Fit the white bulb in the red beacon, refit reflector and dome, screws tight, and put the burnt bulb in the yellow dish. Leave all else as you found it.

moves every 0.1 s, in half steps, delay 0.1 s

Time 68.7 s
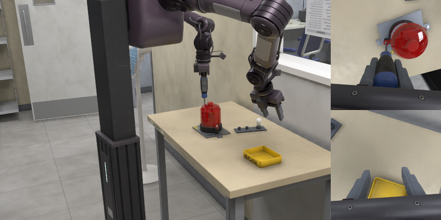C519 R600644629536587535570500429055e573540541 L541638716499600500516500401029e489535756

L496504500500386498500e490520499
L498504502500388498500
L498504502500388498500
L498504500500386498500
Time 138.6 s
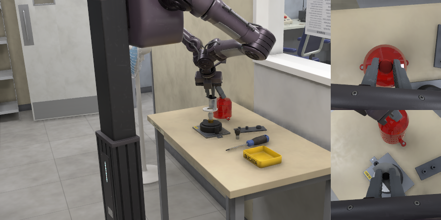C519 R547641704512585551597501475012e577568600 L566654741546589508517500402025e482541757

hold
hold
R500500498
R500504496
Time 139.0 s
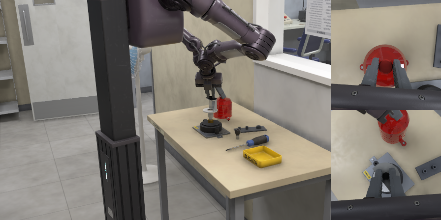C519 R547642704512585551597501475012e577568600 L566654740546589508517500402025e482541757

R500508496
R498510496
R498510498
R498510498
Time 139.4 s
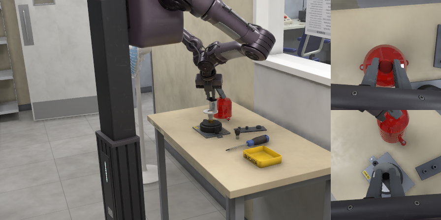C519 R547644703512585551597501475012e576568600 L566654740546589508517500402025e482541757

R498510496
R500508496
R500508498
R498510498
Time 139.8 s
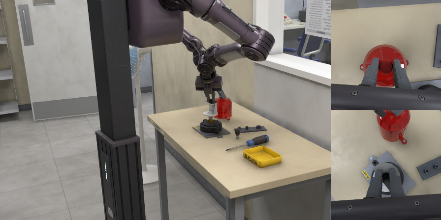C519 R548646703512585551597501475012e576569600 L566654740546589508517500402025e482541757

R498510496
R498510496
R498510498
R498508498
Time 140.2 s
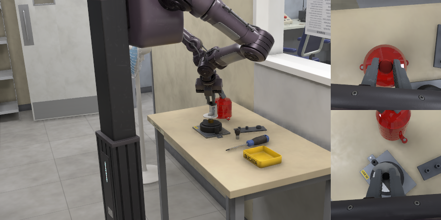C519 R547649703512585551597501475012e576569600 L566654740546589508517500402025e482541757

R498508498
R498510498
R500510498
R500508496
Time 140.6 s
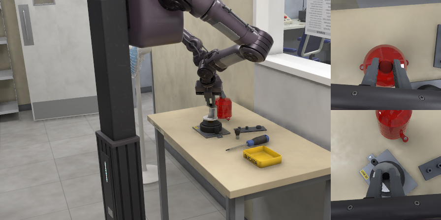C519 R547652704512585551597501475012e575570601 L566654740546589508517500402025e482541757

R500508496
R500510498
R498510498
R498510496
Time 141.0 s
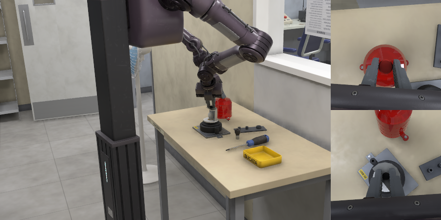C519 R547654704512585551597501475012e574570602 L566654740546589508517500402025e482541757

R500508496
R500508498
R498506498
R500498496
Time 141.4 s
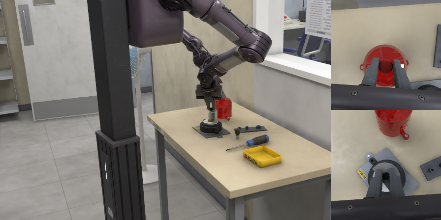C519 R547656704513585551597501475012e574571602 L566654740546589508517500402025e482541757

R498498496
hold
hold
hold
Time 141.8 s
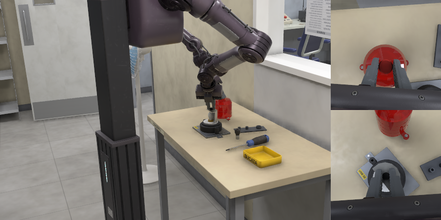C519 R548656703512585551597501475012e574571602 L566654740546589508517500402025e482541757

hold
R500498498500500500532
R500498498
hold
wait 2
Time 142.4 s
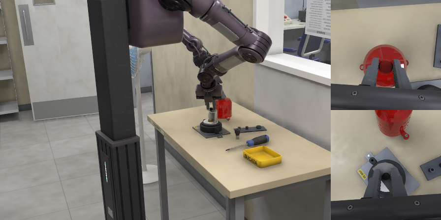C519 R547655704512585551597501475025e574571602 L566654740546589508517500402025e482541757

hold
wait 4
R498498496 L498496496
R497490492 L497486492
R497478484500502500516 L491472483
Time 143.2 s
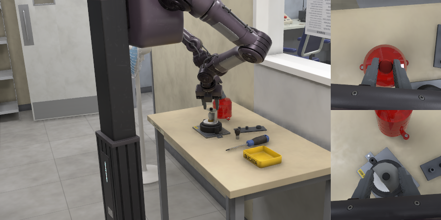C519 R547655703512585551597501475044e574571602 L566654740546589508517500401025e482541758

R498464476 L486450469
R499458466500506500500 L479432456
R512464453498514502500 L474420444
R524476444494524504500 L471418436
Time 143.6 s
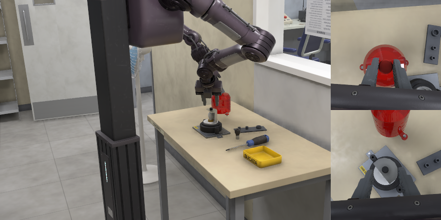C519 R547648697514585550596501471045e577569594 L562642733546588508517500402025e475535760

R537488439494530506500 L469420429
R543496435494532506500 L467424427e502474502
R547500435494532506500 L466434423
R547504437494534504500 L464448419
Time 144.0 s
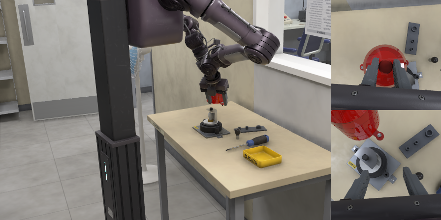C519 R556645684521588542587503450060e577569583 L555625718546588508517500402025e474530761

R547508439496534502500 L466476425
R547510439496534502500 L472506440
R549510441496534502500 L481538460
R547514441496534502500 L490560479
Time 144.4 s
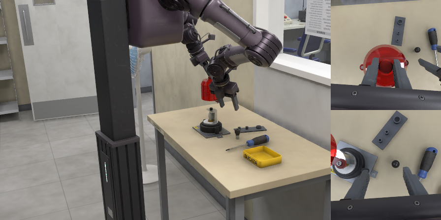C519 R567647670529590532571503429060e575568574 L549622703546588508517500401025e481533759

R547518441496534500500 L495566492e513526491
R546522443496534498500 L496562498
R542524449498530498500 L498558500
R533526456500526498500 L498556498
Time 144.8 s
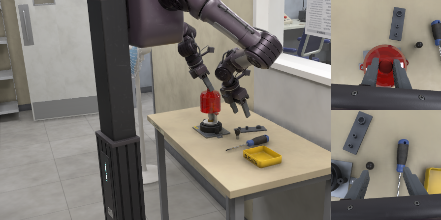C519 R576651660535591523552501415060e574568568 L548635702546589508517500402025e482538758

R522526472500518498500 L498546498
R509522485500510498500 L498532500
R502510494 L498516500
R498502498500502500500
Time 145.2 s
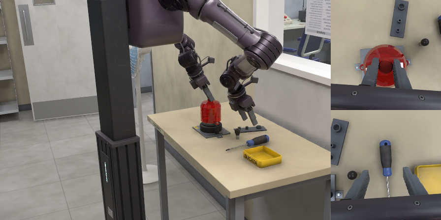C519 R582657653539590517540500408060e573568566 L548645701546589508517500402025e484542756

hold
hold
hold
hold
R498498502
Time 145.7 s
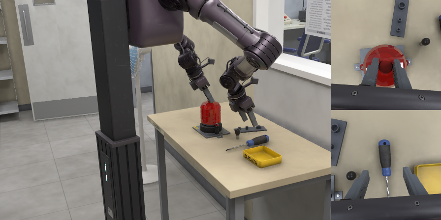C519 R582657653539591517539500408060e573568566 L548646701546589508517500401025e484543756

hold
hold
hold
L498500500
L498506500
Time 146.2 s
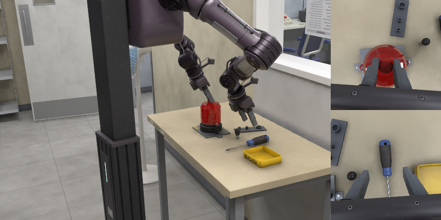C519 R582657653539591517539500408060e573568566 L548646702546589508517500402025e484543756

L498510500
L498510500500502500500
L498508500
L496508500
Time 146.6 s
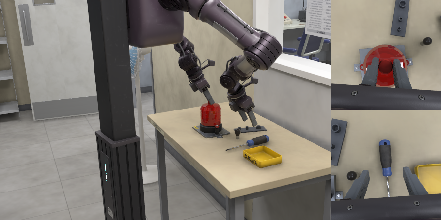C519 R582657653539591517539500408060e573568566 L548649702546589508517500401025e485544756

L498508498
L498508498
L496498500
L496498500
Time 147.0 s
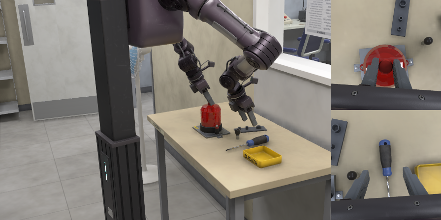C519 R582657653539590517539500408060e573568566 L548649702546588508517500401025e485544756

hold
hold
L498498498
hold
R498502498 L498498498500500500530
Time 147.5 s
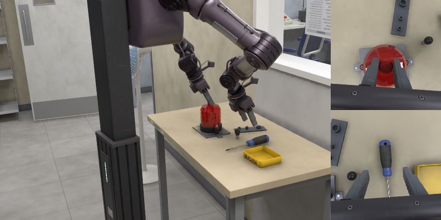C519 R582657653539591517539500408060e573568566 L548649702546589508517500401025e485544756

R498512498
R500526500
R500548502
R500562500
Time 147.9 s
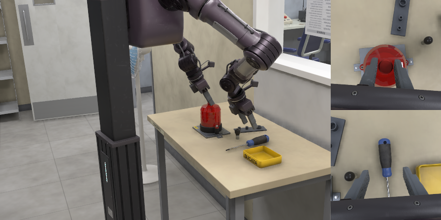C519 R582661653539591517539500408060e573568567 L548649702546589508517500401036e485544756

R498560500
R498550500 L496496498
R498544500 L492488497
R498538498 L486476497
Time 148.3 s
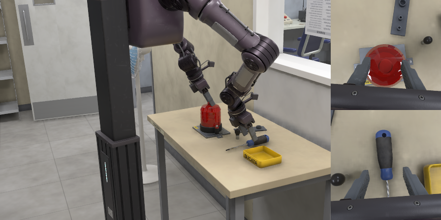C519 R582676653539591517539500408060e572572573 L547648702546589508516500401055e484543756

R498530498 L480462497
R498520500500500500460 L478448496
R498510498500500500460 L480438497
R498502498500500500460 L482440497
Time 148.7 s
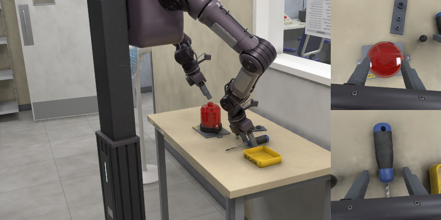C519 R582681653539591516539500408054e571574575 L543638701546589508516500401055e479539759

R498498498500500500460 L488454497
R498498500500500500461 L492472497
L496488500
hold
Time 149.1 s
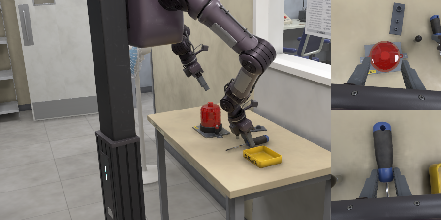C519 R582681653539591516539500408027e571574575 L541631701546589508516500401055e476537760

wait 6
L498500498
hold
hold
R498486498 L500492496498500500505
R498472498500498500500 L504486494496498500500
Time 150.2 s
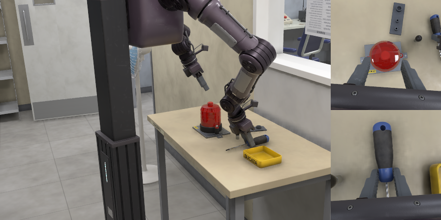C519 R582681653539591516539500408026e571574576 L541631701546589508517500401055e476537760

R500458498502496500500 L509478491490498499500
R498444500504490502500 L511472487486498499500
R494434506508472507500 L515466485482496501500
R489430511511454511500 L515464485478496502500
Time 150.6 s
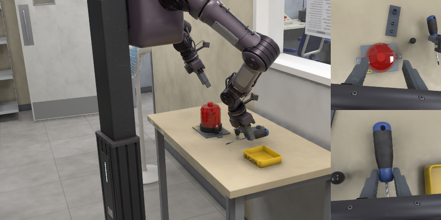C519 R582672653537591519542502409026e573570571 L543627699546589502518493402060e475535760

R487434515515446509500 L515464483474496502500
R485440517519444507500 L515464483474496502500
R483442519522446506500 L513466485474496504500e492480501
R481444519524446504500 L513468487474496504500
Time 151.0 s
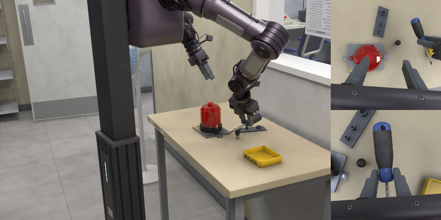C519 R579656657517588544576516437026e578556559 L548618695544588485522473406060e471530761

R483448519526446500500 L513468487476496504500
R482448521528448498500 L511468485475496506500
R480446521530450496500 L511468485473496506500
R481446519534450497500 L513468487473498506500
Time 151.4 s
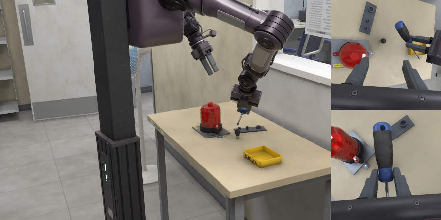C519 R575644662495578563594525477026e578549553 L551611692541586469526456414060e468528762

R479446518536452495500 L513466487475498508500
R480444521539456491500 L513464485475496508500
R480438521541458491500 L513464483475496508500
R479436518541460491500 L513462485477498508500
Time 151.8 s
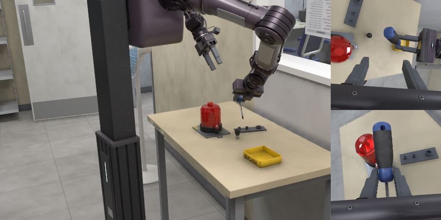C519 R571634666476561576597521514026e578547551 L554604690537581455531443423060e468528762

R479436518539466489500 L513464487481498507500
R481436519537472491500 L511468489484498505500
R485448513527480494500 L509474491490500503500
R489466507516488497500 L505482492494500502500
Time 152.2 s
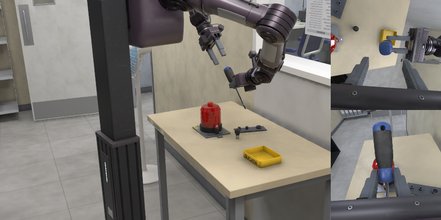C519 R567618670457538582589503545026e579546552 L557596687534575443536434434060e470527762

R494482504508494499500
hold
L498498500500500500500
hold
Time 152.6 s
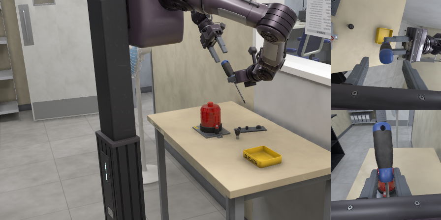C519 R566615671454534582587500548026e579546552 L558594686533574442536433435060e470527762

L498500498
L500506494
L505514488
L510524479502500500500
L514532471
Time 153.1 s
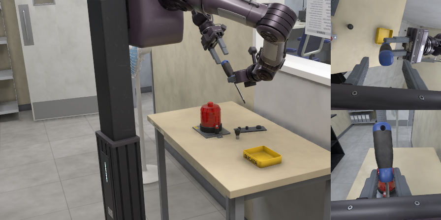C519 R566615671455534582587500548026e579546552 L559597684533574442536433435060e472528762

L514536469e543512491
L514536469
L514534471500500500500
L512534473
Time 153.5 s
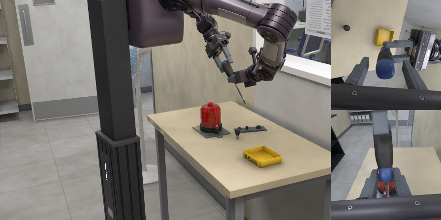C519 R566615671454534582587500548026e579546552 L563605677533575442536433435060e480531760

L510526479
L505516486
L500508494
hold
